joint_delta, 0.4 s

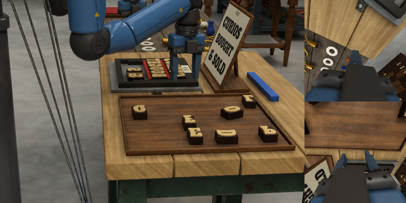R joints -4 -5 116 0 -111 106, 396 -191 75, 0 1 -100, -98 21 0, 57. L joints 11 12 97 0 -109 -109, 495 300 81, 0 0 -100, -99 13 0, 0. Torso joints 739. Base. Camera -422 -1330 536, 49 79 -36, 85 -52 2

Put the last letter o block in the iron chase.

R705556435494505222500 L500500500500500500500
